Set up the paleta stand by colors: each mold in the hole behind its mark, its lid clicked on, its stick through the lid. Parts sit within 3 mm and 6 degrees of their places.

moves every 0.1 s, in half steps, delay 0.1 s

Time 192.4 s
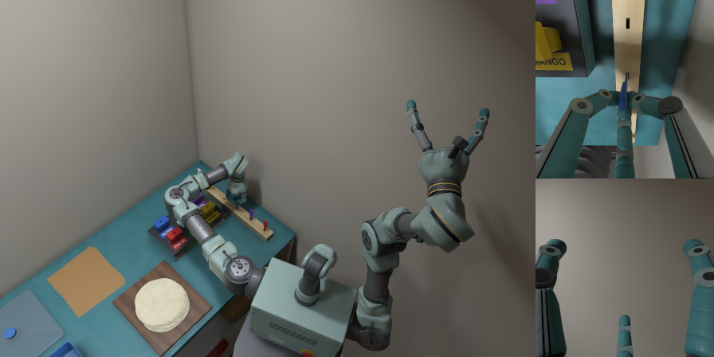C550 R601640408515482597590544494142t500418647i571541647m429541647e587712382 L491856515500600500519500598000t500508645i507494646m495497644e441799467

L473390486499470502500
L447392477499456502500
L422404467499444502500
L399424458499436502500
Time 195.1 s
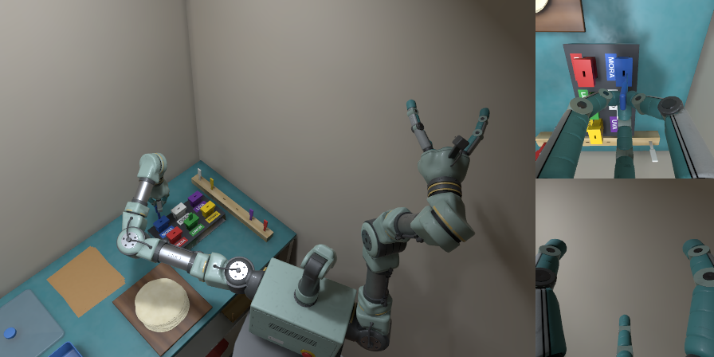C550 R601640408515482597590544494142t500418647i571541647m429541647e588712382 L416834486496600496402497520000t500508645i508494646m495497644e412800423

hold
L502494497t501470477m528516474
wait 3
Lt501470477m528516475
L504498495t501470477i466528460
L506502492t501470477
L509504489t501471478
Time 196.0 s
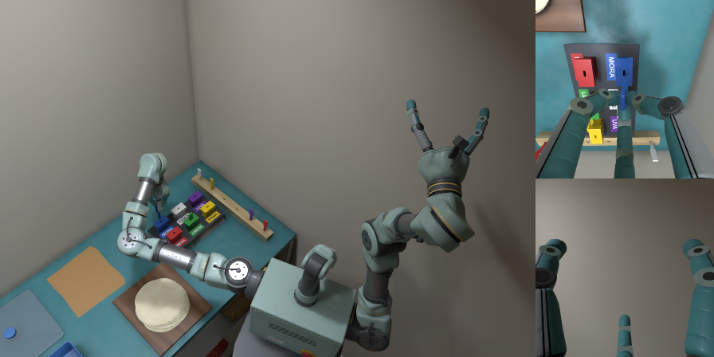C550 R601640408515482597590544494142t500418647i571541647m429541647e588712382 L416834486496600496402497520000t500508645i508495646m495497644e412800422

L507506490t501471478i467528461m527515476
L506508492t501471478e496498495
L504508495t501470477i467528460e497496498
L502506497t501470477e497494498
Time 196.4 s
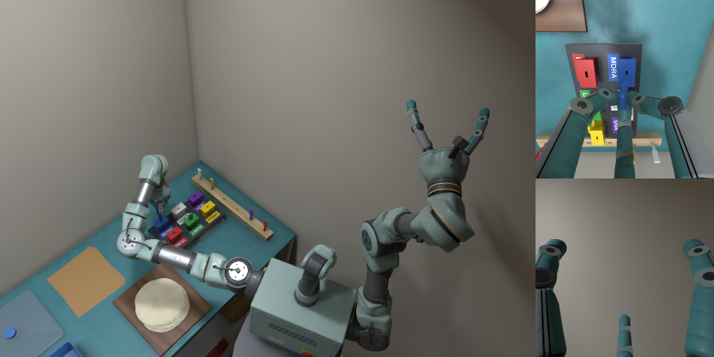C550 R601640408515482597590544494142t500418647i571541647m429541647e588712382 L417835485496600496402497520000t500508645i508495646m495497644e411800421

L501504498t501471478i467528461e498496499
L502506497t501471478m527515477e498496499
L500506497t501471478m526515477e498496499
L501508496t501470477i467528460e497496498
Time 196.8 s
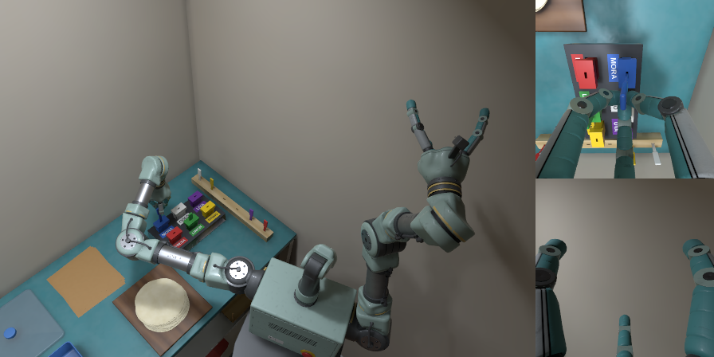C550 R601640408515482597590544494142t500418647i571541647m429541647e588712382 L417837485496600496402497520000t500508645i508495646m495497644e411799421

Lt501470477e498498499
Lt501471478
Lt501471479i467528461m526515478
Lt501471478i467528460
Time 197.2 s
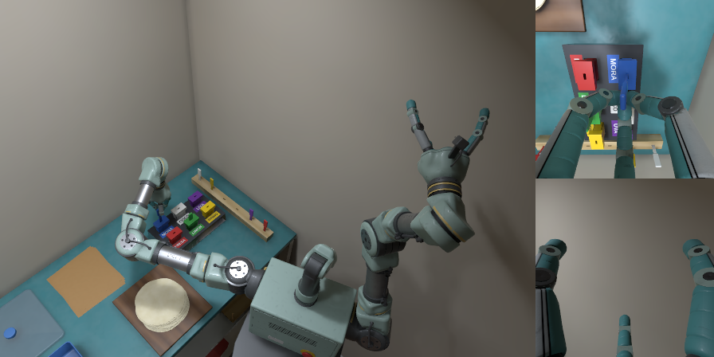C550 R601640408515482597590544494142t500418647i571541647m429541647e587712383 L417838485496600496402497520000t500508645i508495646m495497644e411799420

Lt502471478m526514478
Lt502471478
L500502500497500498500t502471478
L499514504492502497500t502470478m525514479
Re500500500 L497530508488502496500t502470478e507492520
L497546508488502496500t502471478
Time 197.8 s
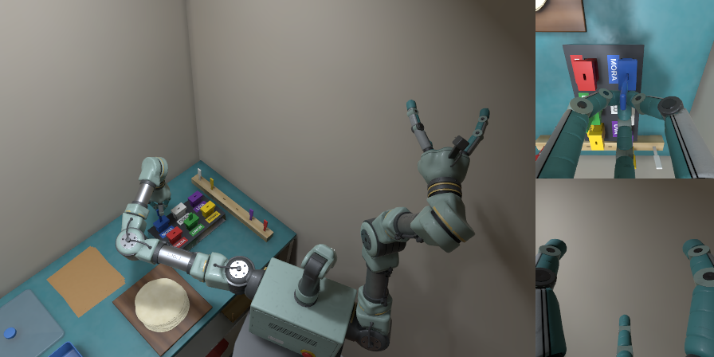C550 R601640408515482597590544494142t500418647i571541647m429541647e587712383 L417839485497600494402498520000t500508645i508495646m495497644e411799421

L498554506491500495500t502471478
L500554503t502471478i467529460
L501546498t502470478
L500534497500500500500t502471478m524514480
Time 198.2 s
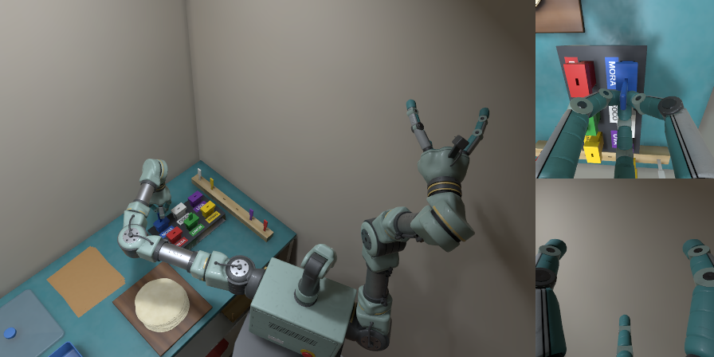C550 R601640408515482597590544494142t500418647i571541647m429541647e588712382 L416849486499599488402502521000t500508645i508495646m495497644e412799423

L501520496t502471478i468529460
Lt502471478
Lt502471478
Lt502471478
